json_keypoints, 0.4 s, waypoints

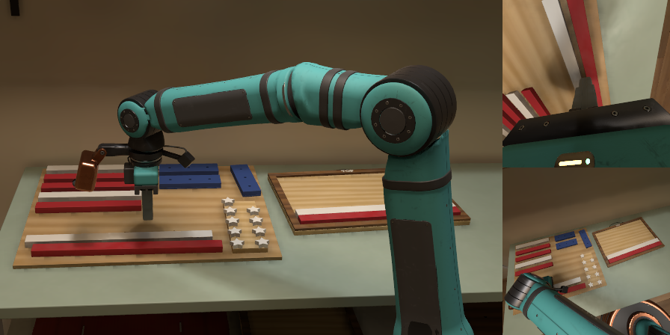R 329 607 96, 0 -1 -100, -96 -29 0, 0. Camera -910 201 823, 89 14 -43, 17 -98 5
{"arm": {"points": [328.3, 608.4, 215.5, 338.2, 610.0, 95.5, 319.0, 604.2, 95.5]}}

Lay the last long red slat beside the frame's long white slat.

{"arm": {"points": [307.1, 644.6, 171.6, 316.9, 647.3, 51.6, 297.5, 641.5, 51.6]}}
